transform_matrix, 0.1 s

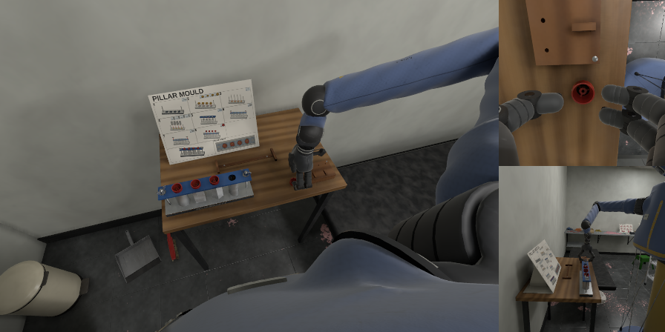R 503 -394 43, 1 0 -100, -98 22 -1, 43, tips 0 -33 159, 15 32 160, -15 32 160. Head -22 53. Camera 123 -37 785, 55 -22 -81, -38 -92 0
matrix: -0.217 -0.976 0.010 0.503 -0.976 0.217 0.002 -0.394 -0.004 -0.010 -1.000 0.043; gripper: 0.043; thumb: 0.000 -0.033 0.159; index: 0.015 0.032 0.160; middle: -0.015 0.032 0.160
head: -0.390 0.932

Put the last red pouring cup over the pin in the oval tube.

matrix: -0.216 -0.976 0.011 0.503 -0.976 0.216 0.002 -0.393 -0.004 -0.010 -1.000 0.042; thumb: 0.000 -0.034 0.159
